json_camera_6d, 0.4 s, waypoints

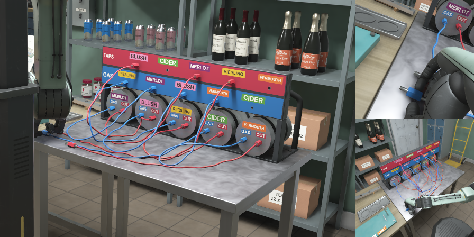R -470 60 1833, -27 86 44, 65 -18 74, 12, tips 22 34 129, 23 78 130, 8 52 90, -14 48 80. Base. Camera 558, 7 -96 -25
{"arm": {"position": [-0.470, 0.060, 1.833], "rotation": [-0.711, -0.485, 0.509, 0.651, -0.181, 0.737], "gripper": 0.012, "thumb": [0.022, 0.034, 0.129], "index": [0.023, 0.078, 0.130], "middle": [0.008, 0.052, 0.090], "ring": [-0.014, 0.048, 0.080]}, "base": [0.000, 0.000, 0.000]}

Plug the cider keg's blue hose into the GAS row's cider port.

{"arm": {"position": [-0.471, 0.062, 1.834], "rotation": [-0.707, -0.486, 0.514, 0.650, -0.157, 0.744], "gripper": 0.013, "thumb": [0.022, 0.034, 0.129], "index": [0.023, 0.078, 0.130], "middle": [0.008, 0.053, 0.090], "ring": [-0.014, 0.049, 0.080]}, "base": [0.000, 0.000, 0.000]}
